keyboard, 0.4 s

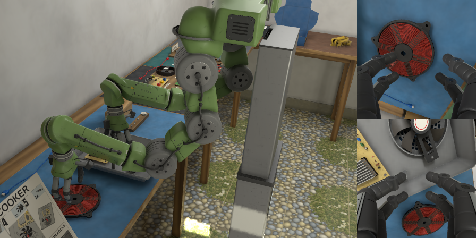R -185 822 1310, 7 99 -10, 73 -12 -68, 30, tips 18 -23 146, 18 23 146, -18 23 146, -18 -23 146. L -306 815 1056, 1 97 22, -18 22 -96, 72, tips 18 49 147, 18 -39 147, -18 -38 146, -18 42 147. Base. Camera 925, 3 46 89, 100 -6 0

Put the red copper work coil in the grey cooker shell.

R> a78 r8 s61 k5 e24 l4 x1 L> d1 r4 s18 i3 q13 l2 x29 thumb 0 -13 0 index 0 10 0 middle 0 9 0 ring 0 -12 0
